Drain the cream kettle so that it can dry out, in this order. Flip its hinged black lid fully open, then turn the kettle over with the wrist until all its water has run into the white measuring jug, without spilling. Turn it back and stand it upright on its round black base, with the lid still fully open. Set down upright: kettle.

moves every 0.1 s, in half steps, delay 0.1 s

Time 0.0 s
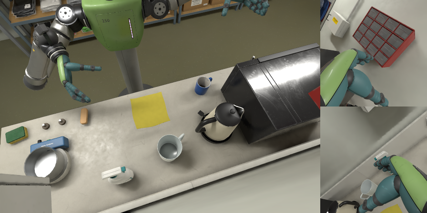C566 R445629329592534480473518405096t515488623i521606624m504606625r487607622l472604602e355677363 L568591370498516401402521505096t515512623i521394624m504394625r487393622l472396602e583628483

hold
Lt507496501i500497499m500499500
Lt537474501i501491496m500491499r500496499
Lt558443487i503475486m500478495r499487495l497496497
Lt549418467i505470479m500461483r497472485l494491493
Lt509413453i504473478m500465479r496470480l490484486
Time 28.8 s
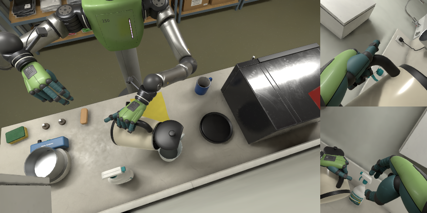C566 R426628316546585474546452425036t515521624i524572625m506573625r490540566l479539560e332653375 L468668297476578443556559558000t568405578i522463568m506465556r489468550l472457567e541688392

L506486499504500503500e504494501
L506486501504500503500e506494501
L508486501506500503500e506494501
L508484499505500505500e506496501
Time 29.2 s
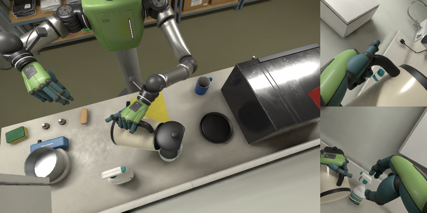C566 R426628316546585474546452425036t515521624i524572625m506573625r490540566l479539560e332653375 L469666297472578444553561559000t568405578i522463568m506465556r489468550l472457567e541688392

L508486499503500505500e506496501
L508486499505500505500e506496501
L510486500506500503500e504494501
L508486499504500503500e506494501
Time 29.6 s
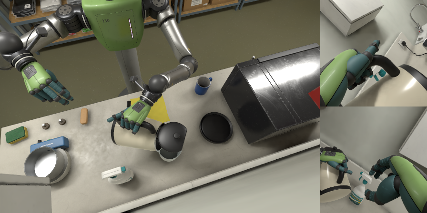C566 R426628316546585474546452425036t515521624i524572625m506573625r490540566l479539560e332653375 L471664296468578446550563560000t568405578i522463568m506465556r489468550l472457567e542688392

L508486499503500505500e506494501
L508486499505500505500e504494501
L508486499505500505500e504494501
L508484499505500505500e504494501
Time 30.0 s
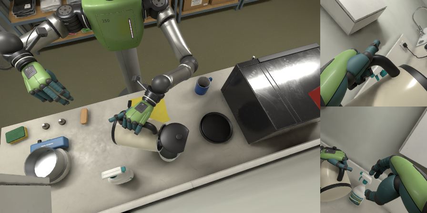C566 R426628316546585474546452425036t515521624i524572625m506573625r490540566l479539560e332653375 L472663295464577447547564561000t568405578i522463568m506465556r489468550l472457567e542688392

L510484500e504494501
L508486499504500503500e504496501
L508486499505500505500e506496501
L508486499505500505500i500499495e506496501
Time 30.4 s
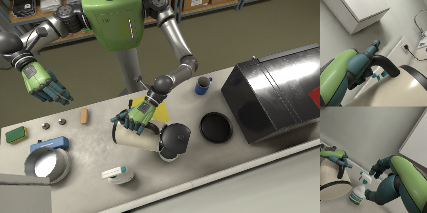C566 R426628316546585474546452425036t515521624i524572625m506573625r490540566l479539560e332653375 L474661295461576448544565562000t568405578i522463568m506465555r489468550l472457567e542688392

L510486500505500505500e506496501
L508488499505500505500e506496501
L509488497503500505500e504496501
L509486497503500505500e504496501
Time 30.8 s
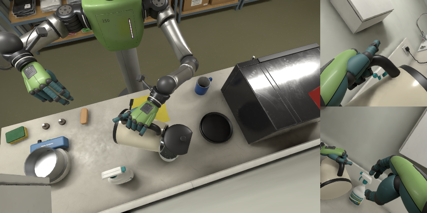C566 R426628316546585474546452425036t515521624i524572625m506573625r490540566l479539560e332653375 L475660294457575449541566563000t568405578i522463567m506465555r489468550l472457567e543688393

L510486500505500505500e504496501
L510486500505500505500e504496501
L510488500505500505500e504496501
L510488500505500505500e504496501
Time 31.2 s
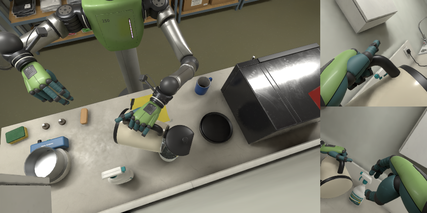C566 R426628316546585474546452425036t515521624i524572625m506573625r490540566l479539560e332653375 L477658294453573450538567564000t568405578i522463567m506465555r488468550l472457567e543688393

L511488498505500505500e504496501
L511488498505500505500e504496501
L510488500505500505500e504496501
L510488500503500505500e506496501
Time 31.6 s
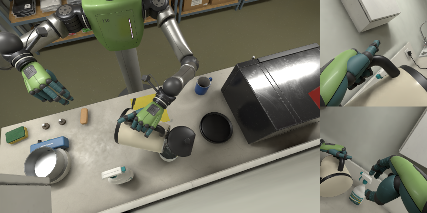C566 R426628316546585474546452425036t515521624i524572625m506573625r490540566l479539560e332653375 L479657293450572452534568565000t568405579i522463567m506465555r488468549l472457567e543688393

L508488499503500505500e504496501
L511490498505500505500e504496501
L511490498505500505500e502496500
L511488498505500505500e504496501
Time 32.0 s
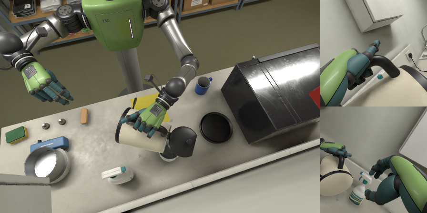C566 R426628316546585474546452425036t515521624i524572625m506573625r490540566l479539560e332653375 L481656292447570453531568566000t568405579i522463567m506465555r488468549l472457567e544688393

L508488499505500507500e502496500
L510488500505500507500e504498501
L511490498505500505500e504498501
L511490498505500505500e502496500
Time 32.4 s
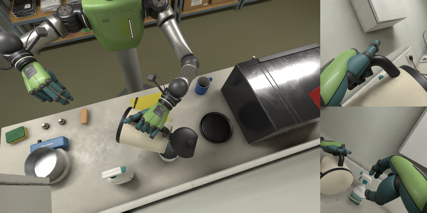C566 R426628316546585474546452425036t515521624i524572625m506573625r490540566l479539560e332653375 L483654292443568454528569567000t568405579i522464567m506465555r488468549l472457567e544688393

L511490498503500505500e502498500
L511490498503500507500e504498501
L511490498505500507500e504498501
L511492498505500505500l500500498e502498500
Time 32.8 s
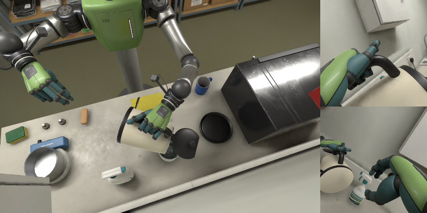C566 R426628316546585474546452425036t515521624i524572625m506573625r490540566l479539560e332653375 L485653291440566455524569568000t568405579i522464567m506465555r488468549l472457567e544688393

L511492498505502505500e502498500
L511492498505500507500e504498501
L513490498505500507500e504498501
L513492498503500507500e502498500
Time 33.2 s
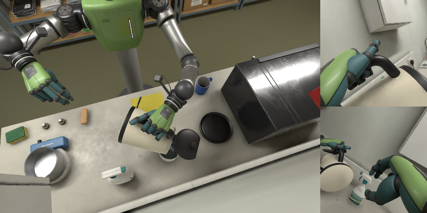C566 R426628316546585474546452425036t515521624i524572625m506573625r490540566l479539560e332653375 L487652290437564456521569569000t568405579i522464567m506465555r488468549l472457566e544687393

L513492498503500507500e502498500
L513492498505500507500e502498500
L513492496505500507500i500499495e502496500
L513492496505500507500e502498500
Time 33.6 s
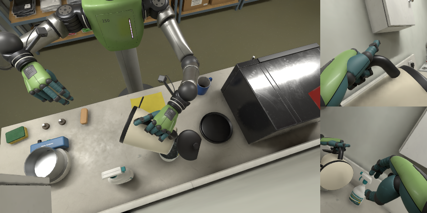C566 R426628316546585474546452425036t515521624i524572625m506573625r490540566l479539560e332653375 L490651289433561457518569570000t568405579i522464567m506466555r488468549l472457566e544688393

L515492496505500507500e502498500
L517492497507500509500e502498500
L519492495507500509500e500498500
L519492493506500511500e500498500
